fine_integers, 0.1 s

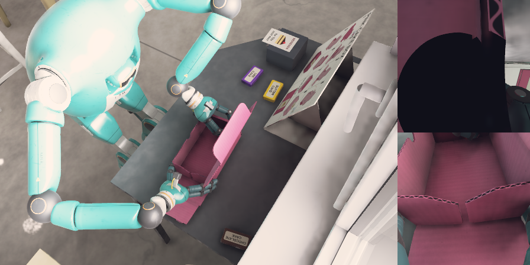R 515 -161 30, -1 87 -50, 100 2 1, 126, tips 0 -77 144, 12 79 144, -12 78 145. L 543 43 36, 83 3 -56, -2 100 4, 5, tips 0 13 146, 12 -10 145, -12 -9 146. Base. Camera 916 -529 1185, -35 38 -86, 84 53 -11
51508,-16053,3040,-15634,-16057,-9163,12610,0,-7721,14424,1151,7851,14415,-1151,7782,14468,54286,4332,3589,10,21684,484,532,0,1254,14556,1151,-1047,14547,-1152,-928,14612,0,0,0

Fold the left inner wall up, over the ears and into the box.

51530,-16095,2987,-15646,-16033,-9114,12610,0,-7980,14275,1151,8051,14266,-1152,7979,14317,54354,4243,2797,14,21533,489,0,0,468,14243,1152,-693,14454,-1152,-384,14392,-2,-3,-1
